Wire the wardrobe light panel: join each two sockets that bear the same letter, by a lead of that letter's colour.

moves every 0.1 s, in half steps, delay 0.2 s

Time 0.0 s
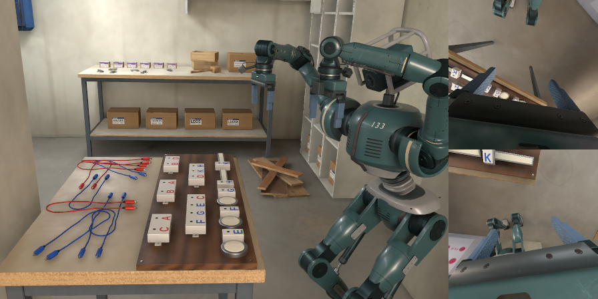C518 R538587647500600500459500591110e581546707 L576578553500600500541500409110e644539525

hold
R500496500 L500496500
R500488500e500488500 L500488500e500488500
R500474500e500474500 L500476500e500472500
R500464500e500462500 L500464500e500462500
R500456500e500458500 L500454500e498460501
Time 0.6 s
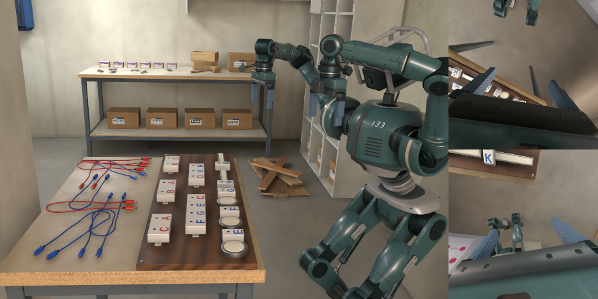C518 R538583647500600500459500591110e581543707 L576574553500600500541500409110e644536525

R500450500e501456497 L500448500e499458503
R500454500e501458497 L500454500e499458503
R500460500e500460500 L500460500e500460500
R500462500e500460500 L500462500e499460498
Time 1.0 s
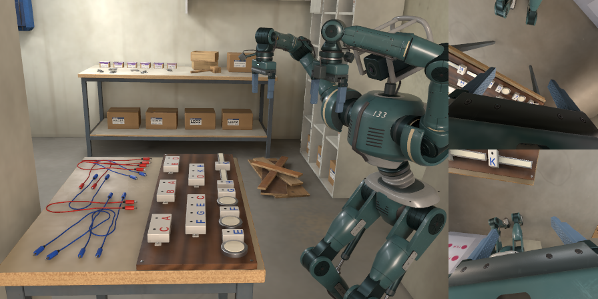C518 R538573647500600500459500591110e581534707 L576564553500600500541500409110e644526526

R500460500e500460500 L500462500e499460498
R500460500e500460500 L500460500e500460500
R500460500e500460500 L500460500e500460500
R500460500e500460500 L500460500e500460500
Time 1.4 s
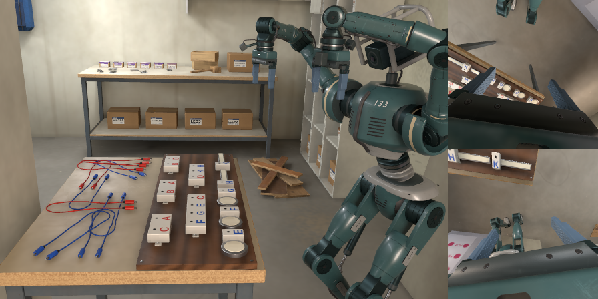C518 R538564647500600500459500591110e581525707 L576555553500600500541500409110e644518526

R500460500e500460500 L500460500e500460500
R500460500e500460500 L500460500e500460500
R500462500e500460500 L500462500e500460500
R500462500e500460500 L500462500e500460500
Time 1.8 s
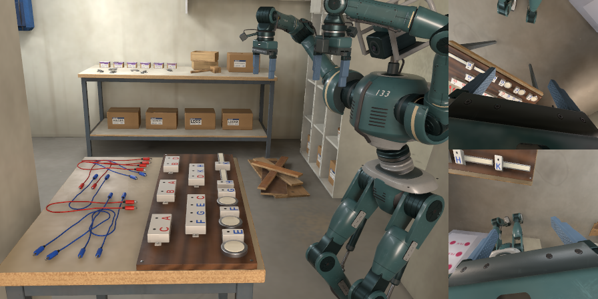C518 R538555647500600500459500591110e581516707 L576546553500600500541500409110e644509526

R500464500e498462501 L500464500e502460499
R500472500e497464504 L500472500e503462496
R500484500e499476503 L500484500e500474496
R500494500
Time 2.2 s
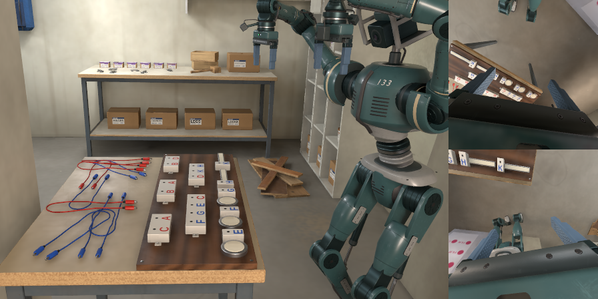C518 R538547647500600500459500591110e581507707 L576538553500600500541500409110e644500525

hold
L500498500
hold
hold
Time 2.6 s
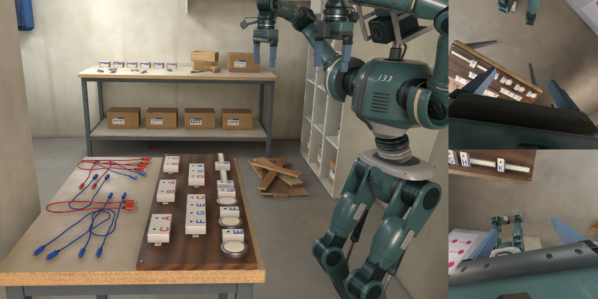C518 R538547647500600500459500591110e581506707 L576538553500600500541500409110e644499525

B501500500
B506502501
B514505503
B522508505
B530510506
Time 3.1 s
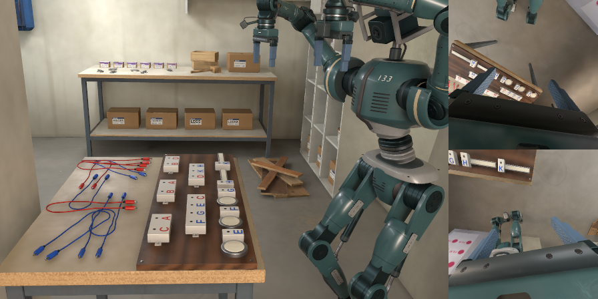C518 R537546646500600499459500591110e578506705 L575537552500600500541500409110e642499523

B537512507
B543514508
B549517510
B554519511
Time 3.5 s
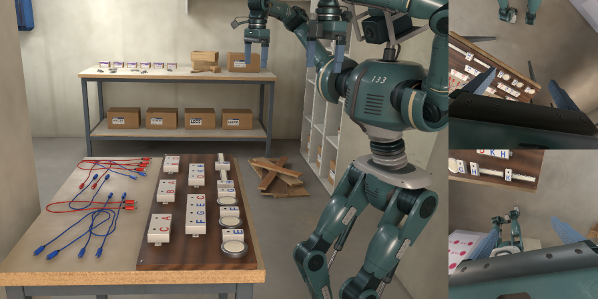C518 R523546631500600499457500590110e564506692 L564537538500600500544500410110e632499511

B557520511
B561521512
B563522513
B564522513
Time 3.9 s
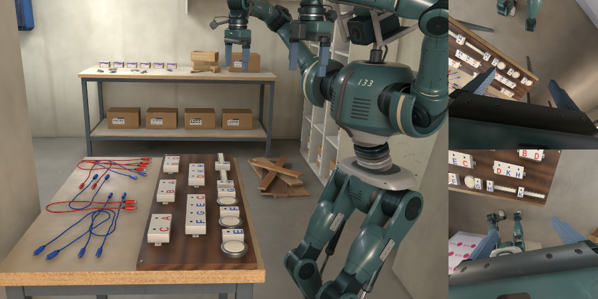C518 R506546611500600500454500589110e542506670 L550537519500600500546500411110e617499492

B565522513
B564522512
B562522512
B559521512
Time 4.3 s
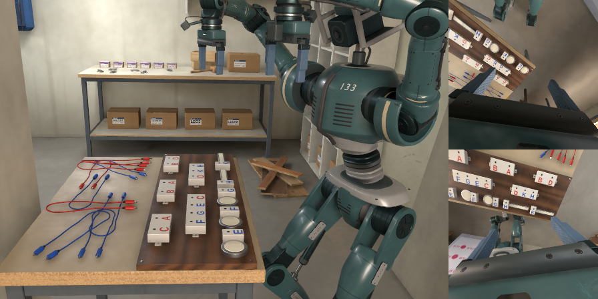C518 R484546584500600500450500587110e518506644 L532537493500600500550500413110e600499469

B556519511
B551517510
B546515509
B540514508
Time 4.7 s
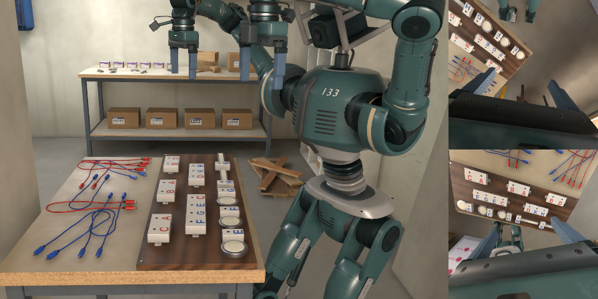C518 R466546558500600500447500585110e498506621 L516537470500600500553500415110e586499449

B533512507
B525509505
B518506504
B510503502
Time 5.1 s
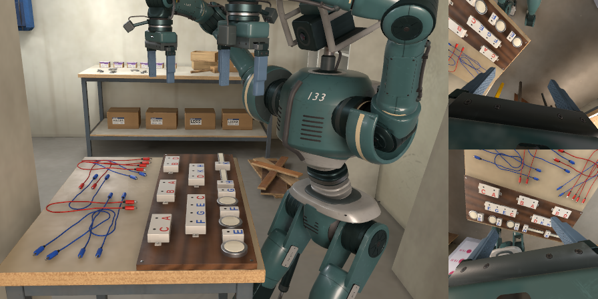C518 R455547542500600500445500584110e487506607 L507538454500600500555500416110e578499437

hold
hold
hold
R498500501
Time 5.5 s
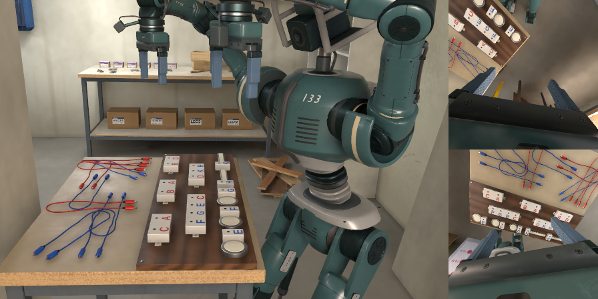C518 R452546538500600500445500583110e485506604 L505537451500600500555500417110e576499435

R496500504500502500500
R493498512497506499500
R489496523496508500500e508504516
R486496529496512500500e512504521
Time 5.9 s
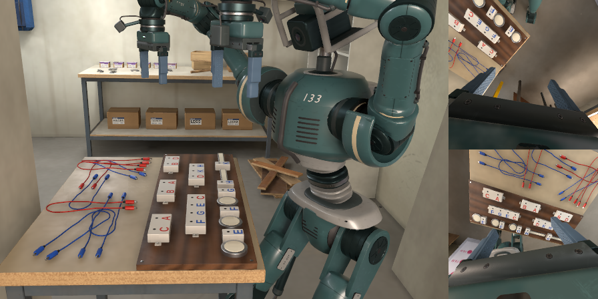C518 R452546539500600499446501584110e485507606 L505537451500600500555500417110e577499435

R482494536495514498500e511506526
R479496544492516497500e511510532
R478498551492520497500e513516536
R477500558491522495500e515520539
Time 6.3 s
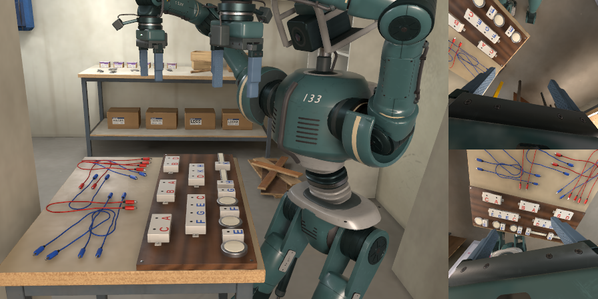C518 R448545546501600495454505589110e488508611 L505537451500600500555500417110e577498435

R477504563488522495500e517524543
R477508567486524494500e518528545
R479514571485524492500e516534546
R481522570486524489500e514540547
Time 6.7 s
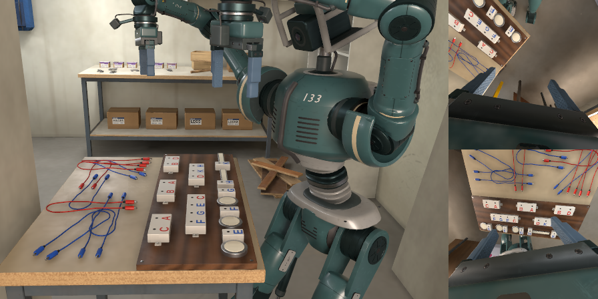C518 R443546559503599485470515594110e491514621 L505537451500600500555500417110e576499435

R483530569485524487500e513544545
R484538566482524487500e511550544
R485546559481522485500e506556539
R487554551482520482500e501560533
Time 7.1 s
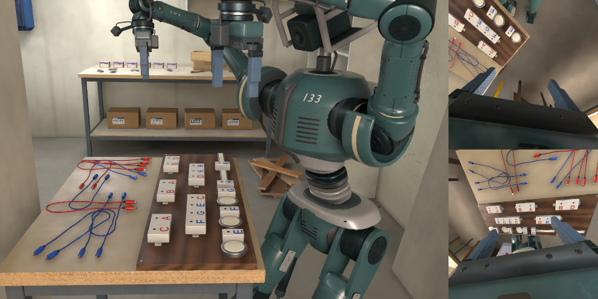C518 R439551575508596472490529595110e494524631 L505537451500600500555500417110e577499435

R491562540481516480500e496564529
R492568529480512478500e492570524
R494574514482510478500e486570516
R496576500484506477500e481566507
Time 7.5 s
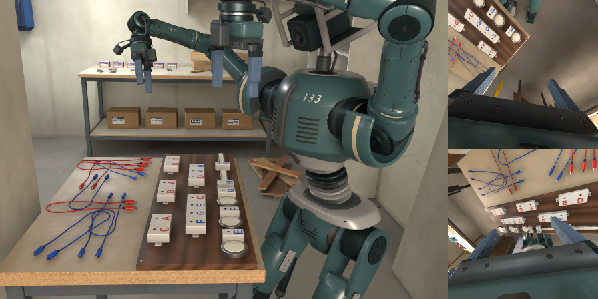C518 R437564585516588455508544589110e494539638 L505537451500600500555500417110e577499435

R496576487484502477500e476570501
R497574472486498476500e470568493
R500570460490496476500e460556482
R502566450493492477500
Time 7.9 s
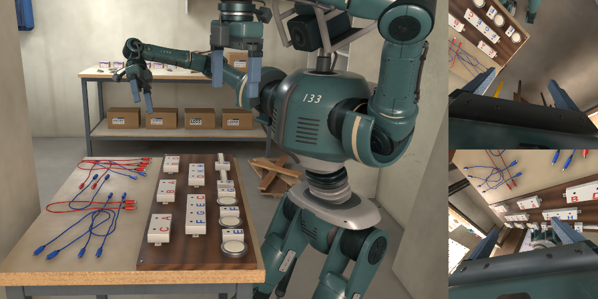C518 R435580584529577443520553582110e488554638 L505537451500600500555500417110e577498435

R502558441495488480500e455546468 Le500500500
R504552436498486483500e452538461
R503544429501484484500e448528454
R506538430505482487500e448516450
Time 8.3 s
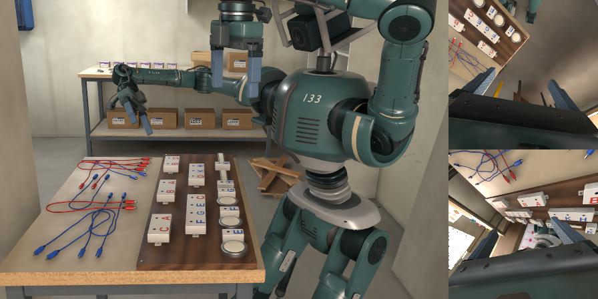C518 R435595571547567443523554581110e478564631 L505537451500600500555500417110e576499435

R505528433509482491500e455502451
R507522437511482495500e456496448
R506514444513484496500e462488450
R503510452515484499500e464480449
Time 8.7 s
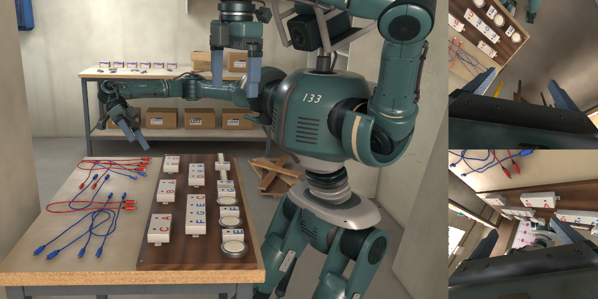C518 R436602557559565453516548586110e468566620 L505537451500600500555500417110e576499435

R501504457517484503500e468476449 Le502500499
R499500462520486504500e473472449 Le500500500
R496496469521488505500e479466453
R493490477520490508500e484462459
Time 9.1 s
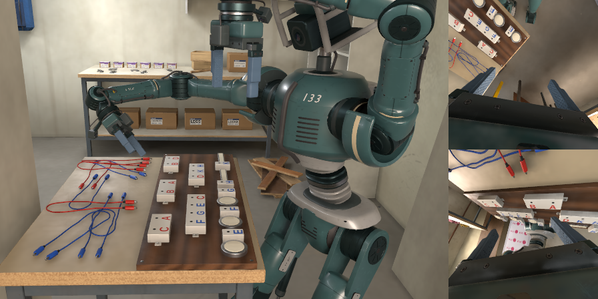C518 R437603546564570469505537593110e460561608 L505537451500600500555500417110e577499435

R492488484518492509500e489458463
R490486489519492511500e491456464
R488484493519494511500e491462464
R487482495516496510500e497464470
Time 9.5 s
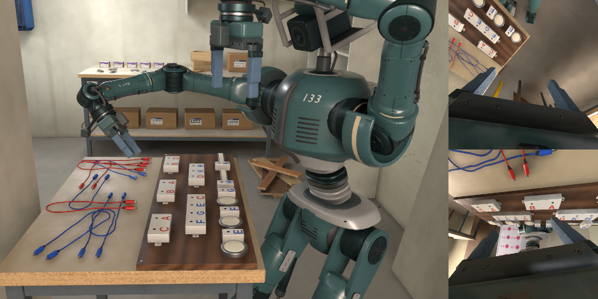C518 R435601542561578485496522597110e457552599 L505537451500600500555500417110e576499435

R487482500516498510500e498466474
R487482502514498511500e500466478
R489484501512498510500e503470483
R490486503510500506500e502478486
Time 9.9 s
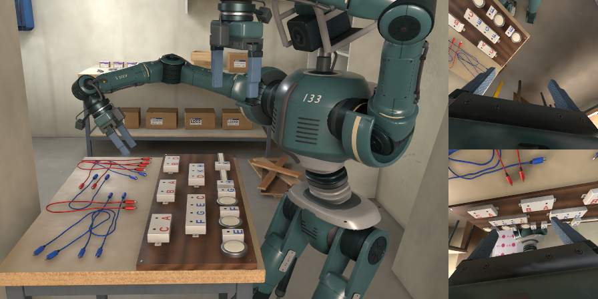C518 R432597541555583497492508599110e457544593 L505537451500600500555500417110e576499435

R492488502507500505500e501484488
R494492501504500504500e503486492
R496496502504500503500
hold
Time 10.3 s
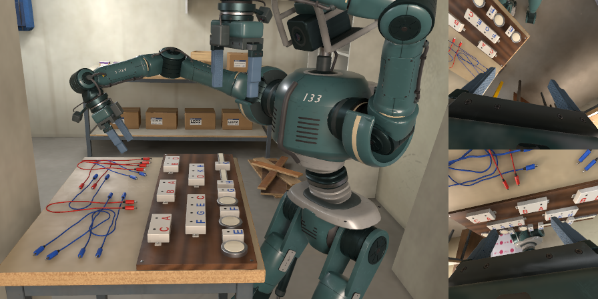C518 R430594542551586503492501600110e457540591 L505537451500600500555500417110e576499435

R498498501
hold
hold
hold
